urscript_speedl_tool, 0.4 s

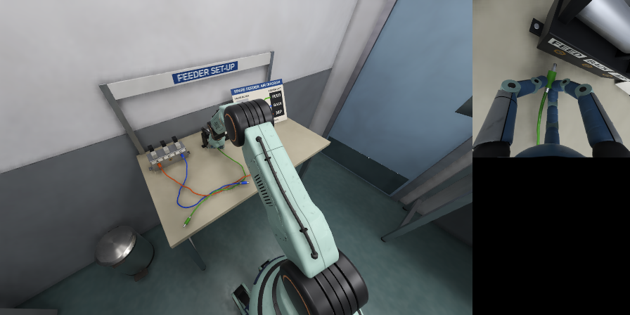R -119 632 723, -13 87 47, 88 -12 46, 7, tips 0 -15 145, 3 7 144, -8 8 144. Base. Camera 682, 0 71 70, 100 0 0

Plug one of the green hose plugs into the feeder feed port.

speedl(in_tool([0.021, -0.001, 0.017, -0.01, 0.02, 0.05]), a=5)
rq_move(240)
set_thumb([0.000, -0.008, 0.005])
set_index([0.010, 0.005, 0.010])
set_middle([-0.008, 0.005, 0.008])
set_base([0.000, 0.000, 0.000])
